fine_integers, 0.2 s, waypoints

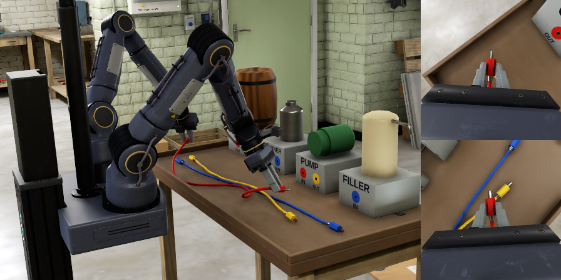R 472 -230 84, 35 -34 -87, -70 -71 0, 18. L 451 414 84, 33 40 -85, 77 -64 -1, 18. Base. Camera -349 -1688 681, 38 89 -26, 91 -40 -5
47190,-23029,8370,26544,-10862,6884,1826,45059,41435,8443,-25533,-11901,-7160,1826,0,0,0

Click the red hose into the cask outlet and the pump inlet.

49470,-18758,8406,27722,-8774,7226,0,47859,40722,8365,-26801,-9918,-7557,0,-5,6,0
